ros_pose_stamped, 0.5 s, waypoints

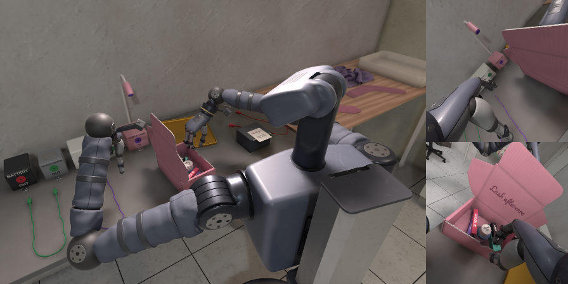R 544 163 903, -3 6 -100, -30 95 6, 22, tips 15 29 124, 24 65 125, 7 66 125, -10 40 66, -21 39 59. L 414 449 1004, 0 0 -100, -100 0 0, 96, tips 15 12 123, 23 -106 124, 6 -106 125, -10 -40 66, -21 -39 60. Base. Camera -374 340 1588, 78 -21 -58, -28 -96 -2
right_pose: {position: {x: 0.5445, y: 0.1631, z: 0.9034}, orientation: {x: 0.150, y: -0.988, z: -0.031, w: 0.010}}
right_gripper: {position: 0.0219}
right_thumb: {thumb_x: 0.0152, thumb_y: 0.0287, thumb_z: 0.1239}
right_index: {index_x: 0.0237, index_y: 0.0651, index_z: 0.1252}
right_middle: {middle_x: 0.0066, middle_y: 0.0663, middle_z: 0.1249}
right_ring: {ring_x: -0.0097, ring_y: 0.0404, ring_z: 0.0656}
right_little: {little_x: -0.0210, little_y: 0.0391, little_z: 0.0591}
left_pose: {position: {x: 0.4141, y: 0.4490, z: 1.0038}, orientation: {x: 0.707, y: -0.707, z: 0.000, w: 0.000}}
left_gripper: {position: 0.0960}
left_thumb: {thumb_x: 0.0151, thumb_y: 0.0123, thumb_z: 0.1230}
left_index: {index_x: 0.0233, index_y: -0.1055, index_z: 0.1243}
left_middle: {middle_x: 0.0059, middle_y: -0.1062, middle_z: 0.1253}
left_ring: {ring_x: -0.0100, ring_y: -0.0402, ring_z: 0.0665}
left_little: {little_x: -0.0211, little_y: -0.0393, little_z: 0.0598}
base: {forward: 0.0000, left: 0.0000, turn_left: 0.000}

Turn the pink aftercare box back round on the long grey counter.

right_pose: {position: {x: 0.5532, y: 0.1710, z: 0.9030}, orientation: {x: 0.158, y: -0.987, z: -0.033, w: 0.005}}
right_gripper: {position: 0.0238}
right_thumb: {thumb_x: 0.0153, thumb_y: 0.0269, thumb_z: 0.1239}
right_index: {index_x: 0.0238, index_y: 0.0661, index_z: 0.1253}
right_middle: {middle_x: 0.0066, middle_y: 0.0663, middle_z: 0.1259}
right_ring: {ring_x: -0.0097, ring_y: 0.0404, ring_z: 0.0665}
right_little: {little_x: -0.0212, little_y: 0.0392, little_z: 0.0591}
left_pose: {position: {x: 0.4141, y: 0.4487, z: 1.0042}, orientation: {x: 0.707, y: -0.707, z: 0.000, w: 0.000}}
left_thumb: {thumb_x: 0.0150, thumb_y: 0.0120, thumb_z: 0.1231}
left_index: {index_x: 0.0231, index_y: -0.1057, index_z: 0.1242}
left_middle: {middle_x: 0.0060, middle_y: -0.1062, middle_z: 0.1253}
left_ring: {ring_x: -0.0101, ring_y: -0.0404, ring_z: 0.0663}
left_little: {little_x: -0.0216, little_y: -0.0393, little_z: 0.0595}
base: {forward: 0.0002, left: 0.0000, turn_left: 0.000}
